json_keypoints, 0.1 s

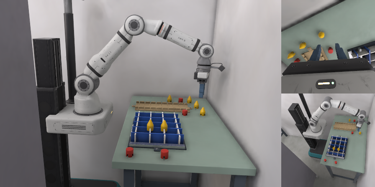R 672 -24 127, 0 0 -100, -28 -96 0, 44. Camera 423 -1237 458, -6 96 -27, 100 6 2
{"arm": {"points": [672.1, -23.5, 247.5, 681.4, 6.8, 127.4, 663.5, -54.4, 127.6]}}

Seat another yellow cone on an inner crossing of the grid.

{"arm": {"points": [687.4, -2.5, 218.2, 697.1, 28.3, 98.3, 679.2, -32.9, 98.1]}}
